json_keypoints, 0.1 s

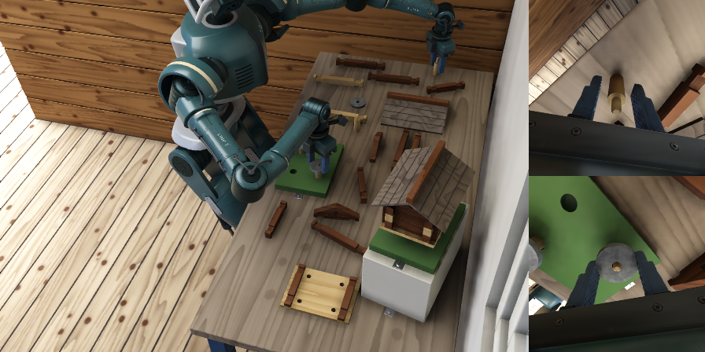R 357 -74 73, 0 0 -100, 93 -36 0, 47. L 522 575 35, 0 0 -100, 72 -69 -1, 40. Base. Camera 924 -1248 1359, -38 59 -71, 88 47 -8
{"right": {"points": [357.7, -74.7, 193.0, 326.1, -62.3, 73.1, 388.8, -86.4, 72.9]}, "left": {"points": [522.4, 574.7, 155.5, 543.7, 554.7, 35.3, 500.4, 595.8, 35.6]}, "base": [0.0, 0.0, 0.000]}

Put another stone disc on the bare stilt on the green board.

{"right": {"points": [357.5, -75.1, 189.1, 330.6, -64.5, 69.2, 384.1, -84.9, 69.0]}, "left": {"points": [522.5, 574.3, 151.0, 544.1, 554.3, 30.9, 500.8, 595.4, 31.1]}, "base": [0.1, 0.0, 0.000]}
